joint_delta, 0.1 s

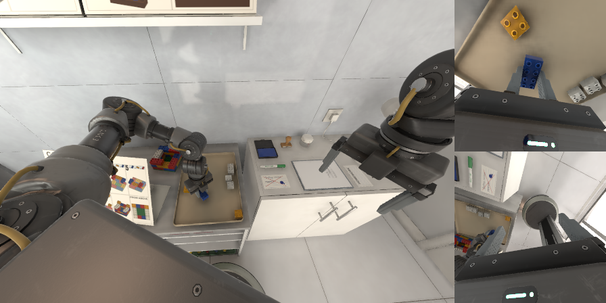R joints 136 24 -103 128 -68 36 -133, 381 -145 404, 0 0 -100, -51 -86 0, 110. L joints 81 42 -113 120 -68 -20 47, 395 276 40, 0 0 -100, 88 -47 0, 30. Torso joints 750. Base. Camera 124 32 686, 63 27 -73, 39 -92 0

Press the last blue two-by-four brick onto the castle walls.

L542507502534478530535489
